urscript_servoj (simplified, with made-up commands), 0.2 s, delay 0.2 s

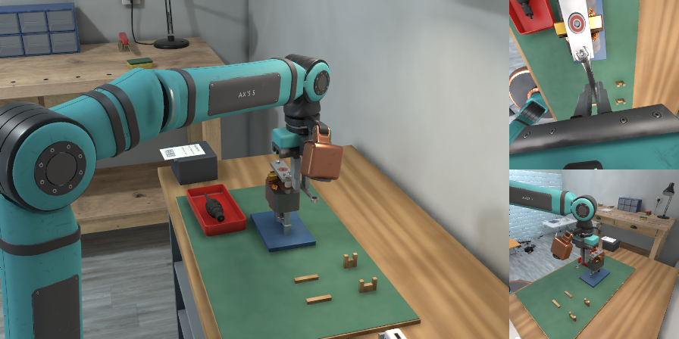R joints -34 1 96 0 82 118, 567 341 186, 1 0 -100, 99 11 1, 10. Camera 218 -686 728, 21 88 -43, 97 -24 -1
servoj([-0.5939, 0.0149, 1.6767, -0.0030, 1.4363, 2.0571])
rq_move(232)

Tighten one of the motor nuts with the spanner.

servoj([-0.5934, 0.0100, 1.6829, 0.0052, 1.4451, 2.1203])
rq_move(255)
